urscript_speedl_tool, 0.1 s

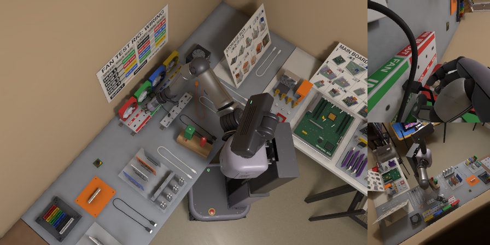R -129 1583 708, -46 82 35, -61 0 -80, 9, tips 15 24 91, 15 55 92, 5 37 62, -8 34 55. Base. Camera 2443, 4 93 36, 100 -5 0

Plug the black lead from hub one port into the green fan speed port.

speedl(in_tool([-0.006, 0.002, -0.048, 0.00, 0.00, 0.00]), a=5)
rq_move(225)
set_thumb([0.000, 0.000, 0.000])
set_index([0.000, 0.000, 0.000])
set_middle([0.000, 0.000, 0.000])
set_ring([0.000, 0.000, 0.000])
set_base([0.000, 0.000, 0.00])
